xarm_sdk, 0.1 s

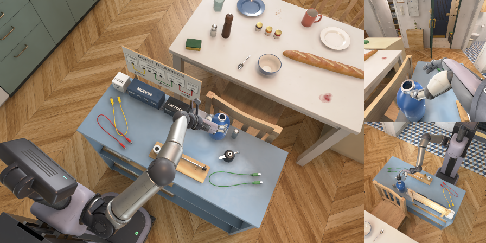R 645 -337 219, 74 -20 -64, -26 -97 0, 60, tips 12 3 104, 20 75 105, 5 75 105, -8 34 55. Base. Camera 94 -430 1352, 38 19 -91, 47 -88 1
arm.set_servo_cartesian([645.5, -337.4, 219.1, 179.7, -50.1, -14.6])
arm.set_gripper_position(629)
arm.move_thumb(12.5, 3.0, 104.1)
arm.move_index(20.0, 75.2, 105.1)
arm.move_middle(5.0, 75.3, 105.0)
arm.move_ring(-8.4, 33.9, 55.0)
base.move(0.0, 0.0, 0.0)

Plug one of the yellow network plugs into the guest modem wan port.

arm.set_servo_cartesian([644.5, -337.7, 218.8, 179.6, -50.1, -14.5])
arm.set_gripper_position(625)
arm.move_thumb(12.4, 2.7, 103.9)
arm.move_middle(5.0, 75.5, 105.0)
arm.move_ring(-8.4, 34.4, 54.5)
base.move(0.4, 4.5, 0.0)
